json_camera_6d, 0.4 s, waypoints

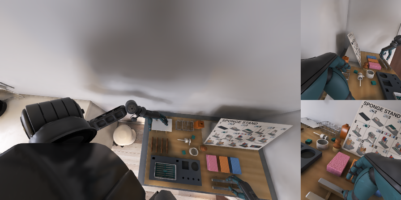R 507 536 638, -25 36 90, 7 -92 38, 26, tips 15 26 124, 24 67 125, 6 67 125, -10 40 66. L 50 175 658, 31 84 43, -94 34 2, 96, tips 15 12 123, 21 -106 124, 4 -106 125, -13 -107 122. Base. Camera 886, 0 -39 -92
{"right": {"position": [0.507, 0.536, 0.638], "rotation": [-0.967, -0.158, -0.202, 0.070, -0.921, 0.383], "gripper": 0.026, "thumb": [0.015, 0.026, 0.124], "index": [0.024, 0.067, 0.125], "middle": [0.006, 0.067, 0.125], "ring": [-0.010, 0.040, 0.066]}, "left": {"position": [0.050, 0.175, 0.658], "rotation": [0.135, 0.413, -0.901, -0.940, 0.340, 0.015], "gripper": 0.096, "thumb": [0.015, 0.012, 0.123], "index": [0.021, -0.106, 0.124], "middle": [0.004, -0.106, 0.125], "ring": [-0.013, -0.107, 0.122]}, "base": [0.000, 0.000, 0.000]}

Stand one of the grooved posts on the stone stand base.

{"right": {"position": [0.519, 0.537, 0.638], "rotation": [-0.963, -0.192, -0.192, 0.103, -0.912, 0.396], "gripper": 0.026, "thumb": [0.015, 0.026, 0.124], "index": [0.024, 0.067, 0.125], "middle": [0.006, 0.067, 0.125], "ring": [-0.010, 0.041, 0.065]}, "left": {"position": [0.050, 0.175, 0.658], "rotation": [0.135, 0.412, -0.901, -0.940, 0.340, 0.015], "gripper": 0.096, "thumb": [0.015, 0.012, 0.123], "index": [0.021, -0.106, 0.124], "middle": [0.004, -0.106, 0.125], "ring": [-0.013, -0.107, 0.122]}, "base": [0.000, 0.000, 0.000]}
